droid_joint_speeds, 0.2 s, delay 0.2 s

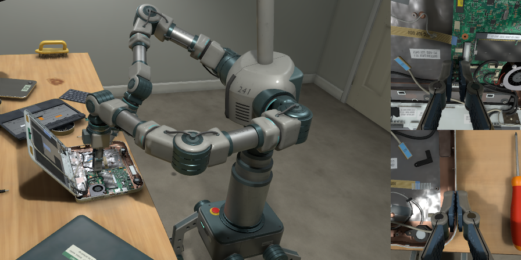R joints -50 147 52 121 -117 54 95, 547 -122 31, 51 7 -86, 6 -100 -4, 2. L joints 100 14 -84 76 -98 92 -117, 607 28 38, 6 1 -100, -5 100 0, 7. Torso joints 182. Base. Camera 742 1013 778, -36 -78 -51, -93 36 11

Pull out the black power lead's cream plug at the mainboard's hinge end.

[0.00, 0.00, 0.00, 0.00, 0.00, 0.00, 0.00, 1.00, -0.03, -0.12, -0.03, -0.07, -0.01, -0.01, 0.05, 1.00, 0.000, 0.000, 0.000, 0.00]
